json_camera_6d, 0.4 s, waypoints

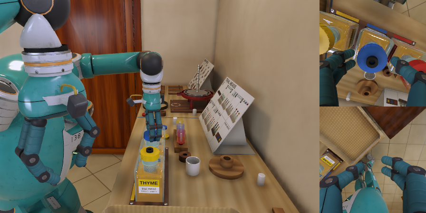R -148 92 355, 0 94 33, -67 25 -70, 32, tips 0 -25 145, 12 24 146, -12 24 146. L -28 88 785, -1 94 34, -27 -33 91, 68, tips 0 43 145, 12 -42 147, -12 -42 147. Base. Camera 544, 0 -94 -34
{"right": {"position": [-0.148, 0.092, 0.355], "rotation": [0.743, 0.218, -0.633, -0.669, 0.247, -0.701], "gripper": 0.032, "thumb": [0.000, -0.025, 0.145], "index": [0.012, 0.024, 0.146], "middle": [-0.012, 0.024, 0.146]}, "left": {"position": [-0.028, 0.088, 0.785], "rotation": [-0.963, 0.081, -0.256, -0.268, -0.329, 0.905], "gripper": 0.068, "thumb": [0.000, 0.043, 0.145], "index": [0.012, -0.042, 0.147], "middle": [-0.012, -0.042, 0.147]}, "base": [0.000, 0.000, 0.000]}

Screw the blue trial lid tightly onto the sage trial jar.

{"right": {"position": [-0.148, 0.092, 0.355], "rotation": [0.743, 0.218, -0.632, -0.669, 0.247, -0.701], "gripper": 0.032, "thumb": [0.000, -0.024, 0.145], "index": [0.012, 0.024, 0.146], "middle": [-0.012, 0.024, 0.147]}, "left": {"position": [-0.027, 0.090, 0.787], "rotation": [-0.773, 0.212, -0.598, -0.634, -0.264, 0.726], "gripper": 0.068, "thumb": [0.000, 0.043, 0.145], "index": [0.012, -0.042, 0.147], "middle": [-0.012, -0.042, 0.147]}, "base": [0.000, 0.000, 0.000]}
